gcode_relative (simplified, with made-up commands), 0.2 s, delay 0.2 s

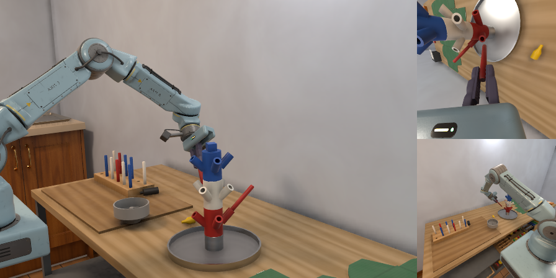R 621 -117 198, -26 -65 -72, -26 76 -59, 10. Base. Camera -105 -1153 521, 58 79 -20, 80 -60 -3

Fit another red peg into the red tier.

G91 G1 X-1.4 Y-3.0 Z-3.5 A0.0 B0.0 C0.0 S0.0
